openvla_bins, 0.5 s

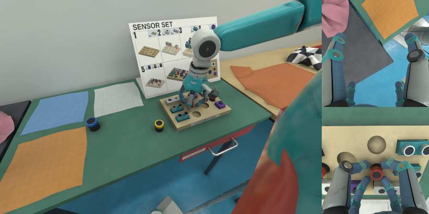R 118 -17 484, 0 71 70, -92 -27 28, 34, tips 0 -24 123, 23 0 123, 0 24 123, -24 0 123. L -430 35 97, 0 71 70, 87 -35 36, 126, tips 0 73 123, 73 0 123, 0 -73 123, -73 0 123. Base. Head -42 44. Camera 1143, 0 -72 -70

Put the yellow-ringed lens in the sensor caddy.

122 110 104 128 128 128 89 128 124 128 132 128 129 128 132 128 124 128 128 128 128 128 128 128 128 255 128 128 128 128 128 128 128 128 128 128 128 128 128 128 128 128 128
